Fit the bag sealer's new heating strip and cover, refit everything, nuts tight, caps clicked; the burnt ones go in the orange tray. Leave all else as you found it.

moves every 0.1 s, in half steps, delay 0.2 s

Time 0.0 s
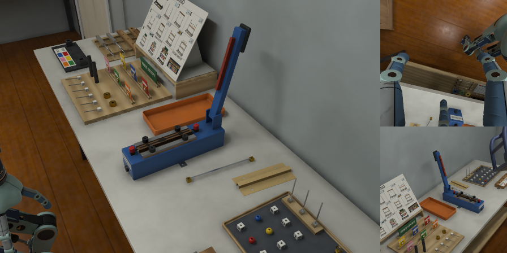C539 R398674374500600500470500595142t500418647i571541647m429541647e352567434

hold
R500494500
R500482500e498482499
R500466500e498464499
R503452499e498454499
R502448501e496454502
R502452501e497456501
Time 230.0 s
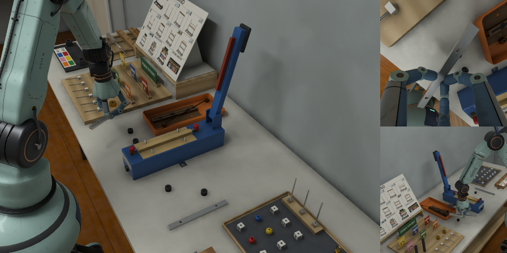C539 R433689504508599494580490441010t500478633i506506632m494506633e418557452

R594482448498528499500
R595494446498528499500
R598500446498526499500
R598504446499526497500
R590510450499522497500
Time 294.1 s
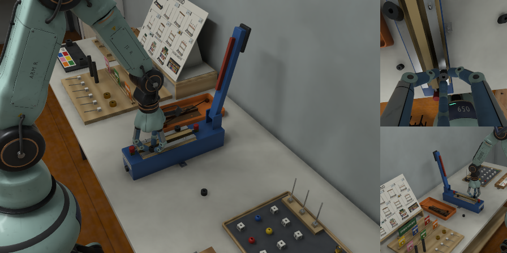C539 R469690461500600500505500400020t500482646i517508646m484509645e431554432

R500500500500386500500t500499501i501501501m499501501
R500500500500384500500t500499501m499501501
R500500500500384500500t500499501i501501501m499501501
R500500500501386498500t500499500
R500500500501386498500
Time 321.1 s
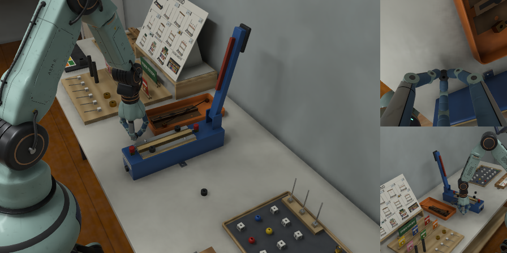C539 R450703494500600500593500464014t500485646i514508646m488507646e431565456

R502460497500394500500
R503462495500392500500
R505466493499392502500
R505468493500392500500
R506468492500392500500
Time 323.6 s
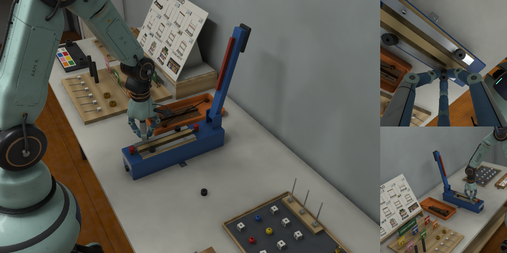C539 R462689473500600500420500441014t500485646i513508646m488507646e429554437

hold
hold
R501502498500524500500t500511495i486490492m514491492
R501502498500552500500t500517491i480487486m520487486
R501502498500580500500i479487486m521487486
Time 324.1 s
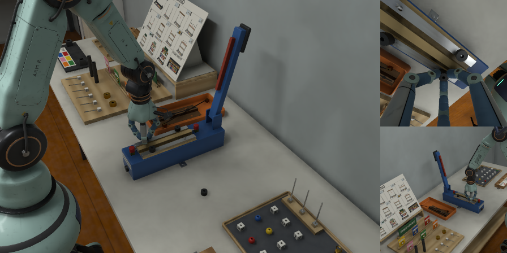C539 R462691473500600500416500446014t500485646i513508646m488507646e430555438

R501502498500600500500
R501502498500612500500i480486486m521487486
R501502498500614500500
R501502498500614500500
R501502498500614500500
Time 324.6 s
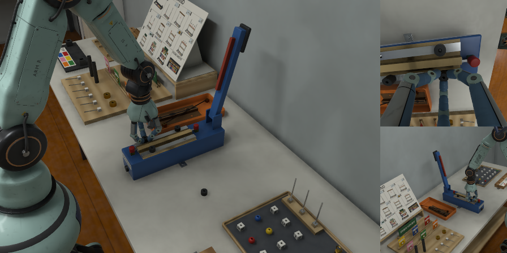C539 R462691473501600500405501532013t500485646i512508645m488507646e430555438

R499502497499614502500
R499502497499616502500
R499502497500614500500
R499502497500614500500
R499502497502616501500
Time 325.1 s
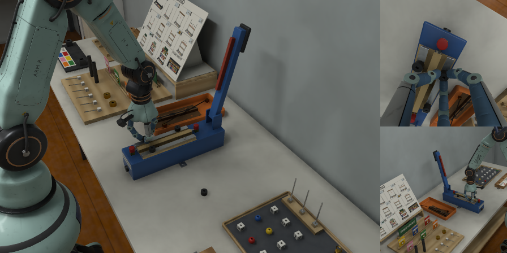C539 R463691473501600500480500598013t500485646i513508645m488507646e430555438

R498502499502616501500
R498500499500614500500
R498502499500614500500
R498502499500614500500
R498500499500614500500
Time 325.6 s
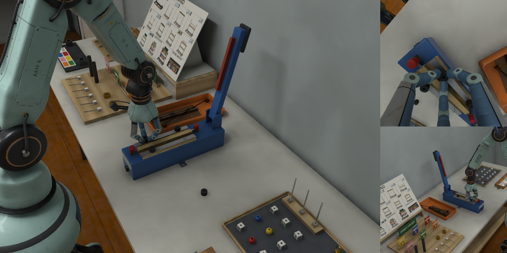C539 R463691472501600500576500565013t500485646i513507645m488507646e430555438

R497502501500612500500
R499502502502614501500
R499500502502614501500
R499500502500612500500
R499502502500612500500
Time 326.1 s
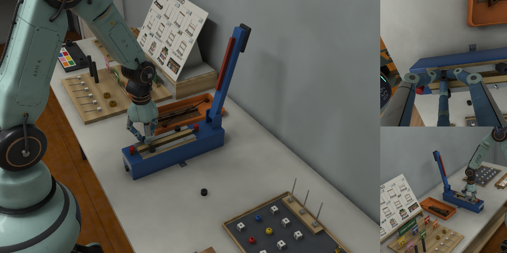C539 R462691472500600500594500466013t500485646i513508645m488507646e430555438

R500502500500614500500
R502500501500614500500
R501500503500612500500
R502502501501612498500
R502502501501610498500
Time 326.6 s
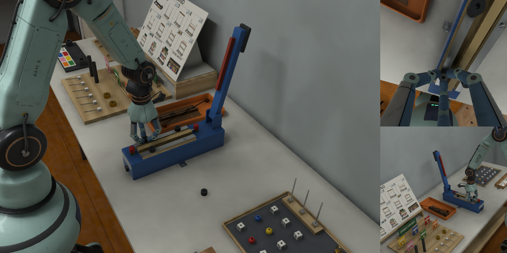C539 R462691472500600500518500402013t500485646i513507645m488507646e430555438

R502500501500588500500
R502500501499564502500t500514493i485490490m516490490
R503502499500534500500t500505498i495496497m506497497
R503502499500512500500t500499500i501500500m499500500
Rt500497500i503501500m498501500
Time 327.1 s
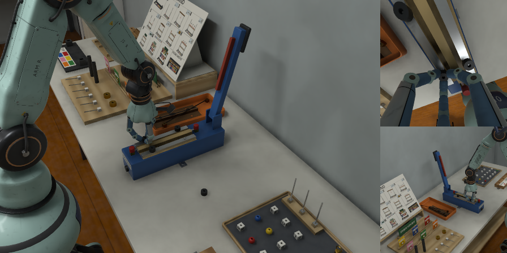C539 R462691472500600500449500414014t500485646i513508645m488507646e430555438

Rt500497500i503501500m498501500
hold
Ri503501501
hold
R500500500500496500500i504501502
R500496500500476500500
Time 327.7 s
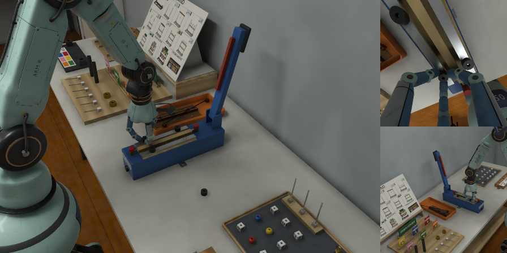C539 R462691472500600500448500414019t500481646i514508645m485509646e430555438

R500494500500450500500i505502502
R500496500500420500500
R500498500500396500500i502501500
R502500501501388498500i500500499
R502500501501386498500m498501500
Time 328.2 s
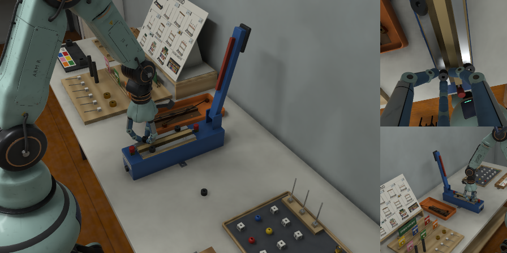C539 R462690472500600500491500400022t500481646i517510646m485509646e429555437

R500500500500384500500t500499500i499500500
R500500500500384500500
R500500500500384500500t500499500i500500501
R500500500500384500500t500499500m499501500
R500500500500384500500i501500500
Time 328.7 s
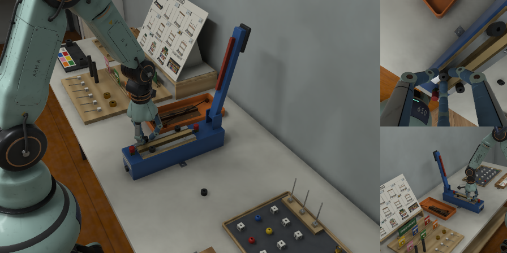C539 R462690473500600500583500444023t500480646i517510646m483510646e429554437

R500500500500384500500
R500500500500386500500i501501500
R500500500500384500500
R500500500500384500500
R500500500500384500500
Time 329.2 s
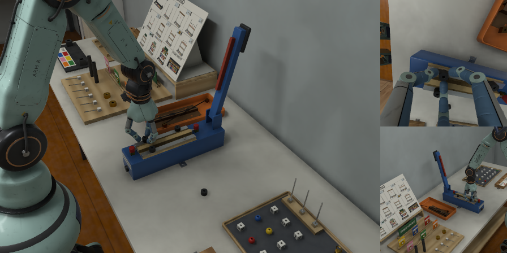C539 R462690473500600500588500547025t500480646i518510646m482510646e429554437

R500500500500384500500
R500500500498384499500
R500500500498386499500
R500500500500386500500
R500500500500386500500
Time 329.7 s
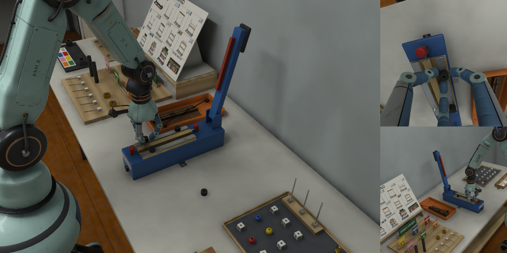C539 R462690472500600500500500600025t500480646i518511646m482510646e429554437

R500500500500382500500
R500500500500384500500
R500500500500386500500
R500500500500386500500
R500500500500388500500t500504500i497498500m503498500
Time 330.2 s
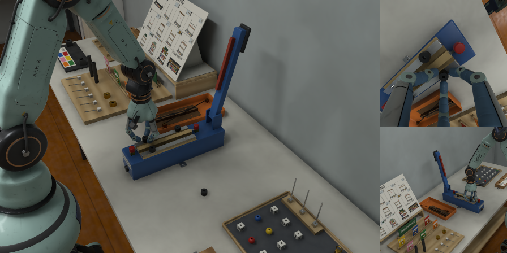C539 R462690472500600500412500548025t500480646i518511646m482510646e429554437

R500502500500408500500
R500504500500434500500i496498500m503498500
R500504500500464500500t500504500i496498500m504498500
Rt500504500i496498500m504498500
Rt500499500i500499500m500500501
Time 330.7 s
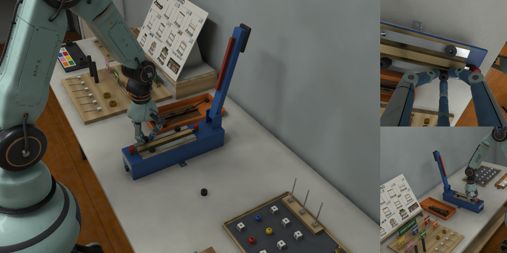C539 R462691473500600500405500468018t500483646i515509646m485509646e430555438

Rt500506497i492495495m509495495
R500500500500504500500t500513493i483490489m517490489
R500500500500524500500t500519490i477487485m523487484
R500500500500550500500i479487486
R500498500500580500500t500515492i482489489m518488488
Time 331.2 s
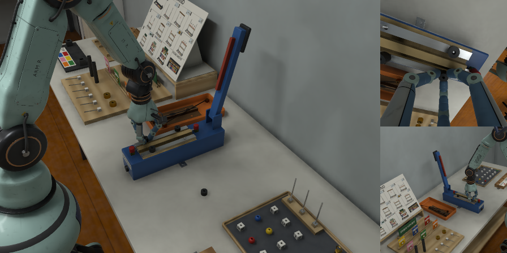C539 R462691473500600500405500469014t500485646i513508645m487508646e430555438

R500498500500602500500t500511494i486491492m514490491
R500500500500614500500t500512493i485491491m515489490
R501500498500616500500t500514492i483489489m517488488
R501498498500614500500t500516491i480488487m519487487
R500498500500616500500t500517491i479487486m520486486
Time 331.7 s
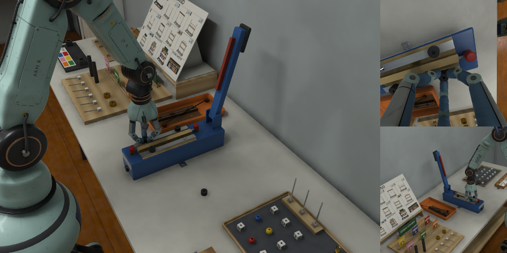C539 R462691473500600500414500551013t500485646i512508646m488508646e430555438

R500498500500616500500
R501498498500616500500i480487486
R501498498500616500500
R501498498500616500500
R500498500500616500500
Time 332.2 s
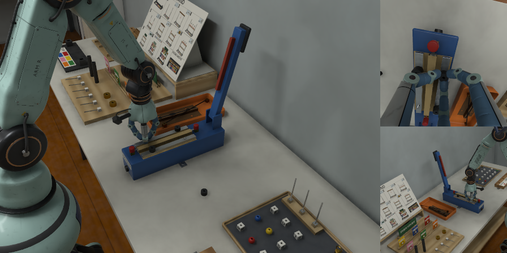C539 R462691473500600500504500600013t500486645i512508645m488508646e430555438

R500500500500616500500
R501500498500614500500
R499498497500616500500
R498498499500616500500m519485486
R498500499500614500500
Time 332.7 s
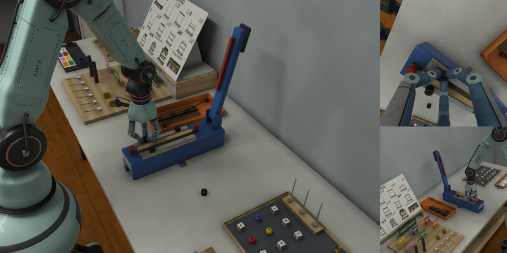C539 R463691473500600500590500544013t500485646i512507645m488508645e430555438

R500498500500616500500
R500498500500616500500
R498500499500616500500
R498498499501614498500
R500498500500614500500
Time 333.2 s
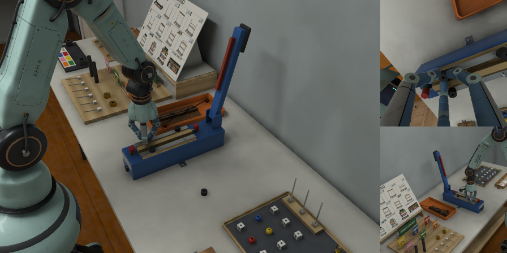C539 R462691472500600499581500441013t500485646i512507645m488507646e430555438

R500498500500616500500
R500498500500616500500
R500500500500612500500
R500498500500592500500
R500498500500566500500t500513493i485490491m515488490
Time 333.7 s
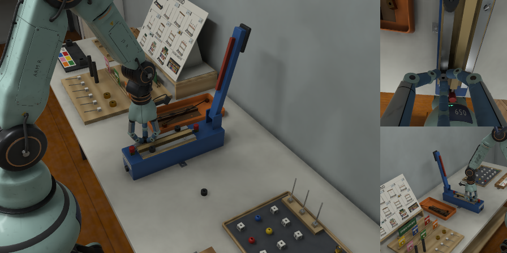C539 R462691472500600500487500401013t500485646i512507645m488507646e430555438

R500500500500536500500t500505498i495497497m505496497
Rt500499500i501500500m499501500
Rt500497500i503502500m498502500
Rt500497500m498501500
R500500500
